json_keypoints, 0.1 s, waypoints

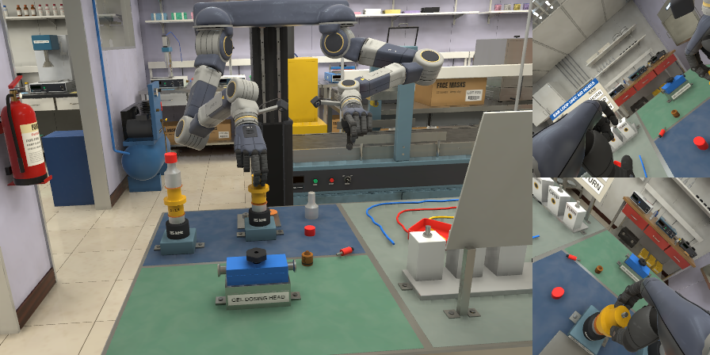R 536 -134 155, 0 1 -100, 100 4 0, 24, tips 14 26 124, 23 66 125, 6 65 125, -10 43 56, -22 41 51. L 491 126 212, 51 -10 -85, -84 17 -52, 34, tips 15 -13 109, 15 -81 110, 6 -43 74, -10 -40 66, -22 -39 59. Base. Camera 1572 -254 488, -94 13 -30, 14 99 -3
{"right": {"points": [536.5, -134.4, 274.7, 513.9, -134.6, 154.8, 558.3, -133.0, 154.7], "thumb": [13.5, 26.3, 124.1], "index": [23.4, 66.2, 124.9], "middle": [5.6, 65.4, 124.8], "ring": [-9.7, 42.7, 56.1], "little": [-21.7, 41.3, 51.3]}, "left": {"points": [429.5, 138.2, 314.4, 468.2, 130.9, 197.8, 513.6, 121.8, 226.1], "thumb": [15.2, -12.8, 109.2], "index": [15.1, -80.8, 110.3], "middle": [6.4, -43.4, 74.3], "ring": [-10.0, -39.9, 66.1], "little": [-21.7, -38.7, 59.2]}, "base": [0.0, 0.0, 0.000]}

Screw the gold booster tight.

{"right": {"points": [536.7, -131.8, 275.0, 521.8, -129.0, 155.0, 551.8, -135.1, 155.0], "thumb": [18.2, 49.8, 117.0], "index": [21.7, 55.9, 122.0], "middle": [5.6, 55.8, 120.8], "ring": [-9.8, 42.9, 56.0], "little": [-21.4, 41.3, 51.2]}, "left": {"points": [430.0, 139.7, 314.5, 468.9, 131.9, 198.1, 514.4, 122.3, 226.7], "thumb": [15.2, -12.7, 109.3], "index": [14.9, -80.9, 110.3], "middle": [6.4, -43.4, 74.4], "ring": [-10.0, -39.8, 66.1], "little": [-21.5, -38.8, 59.3]}, "base": [-0.2, -0.6, 0.000]}
